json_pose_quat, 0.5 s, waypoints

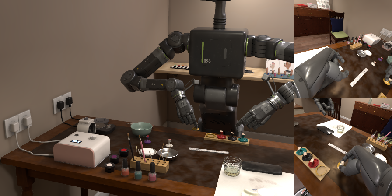R 341 -32 79, -14 43 -89, 95 30 0, 0, tips 15 36 124, 16 55 125, 6 45 63, -10 43 56, -22 42 51. L 490 185 171, -18 -68 -71, -97 26 0, 19, tips 15 -23 124, 16 -71 126, 6 -43 74, -10 -40 66, -21 -38 59. Base. Camera 1889 291 662, -90 -33 -28, -35 94 0
{"right": {"position": [0.341, -0.032, 0.079], "rotation": [0.188, -0.575, -0.785, -0.136], "gripper": 0.000, "thumb": [0.015, 0.036, 0.124], "index": [0.016, 0.055, 0.125], "middle": [0.006, 0.045, 0.063], "ring": [-0.010, 0.043, 0.056], "little": [-0.022, 0.042, 0.051]}, "left": {"position": [0.490, 0.185, 0.171], "rotation": [0.303, 0.563, -0.732, 0.234], "gripper": 0.019, "thumb": [0.015, -0.023, 0.124], "index": [0.016, -0.071, 0.126], "middle": [0.006, -0.043, 0.074], "ring": [-0.010, -0.040, 0.066], "little": [-0.021, -0.038, 0.059]}, "base": [0.000, 0.000, 0.000]}

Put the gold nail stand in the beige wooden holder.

{"right": {"position": [0.289, 0.034, 0.056], "rotation": [0.197, -0.527, -0.817, -0.126], "thumb": [0.016, 0.047, 0.121], "index": [0.018, 0.045, 0.122], "ring": [-0.010, 0.044, 0.055], "little": [-0.021, 0.041, 0.051]}, "left": {"index": [0.015, -0.070, 0.125], "ring": [-0.010, -0.040, 0.065], "little": [-0.021, -0.039, 0.059]}}
